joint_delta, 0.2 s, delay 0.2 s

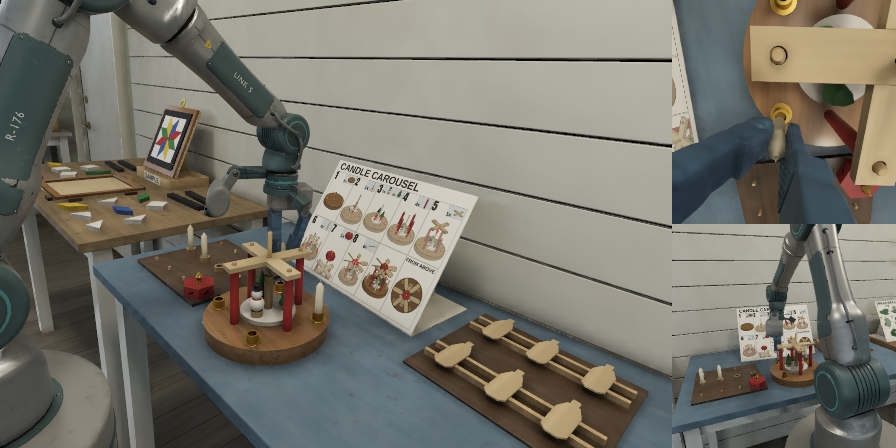R joints 14 18 109 0 52 -66, 505 -117 112, 1 0 -100, -79 62 0, 12. Torso joints 59. Base. Camera -133 -573 442, 84 44 -31, 48 -87 7

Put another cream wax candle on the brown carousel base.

R500501500496503504488 B500500500
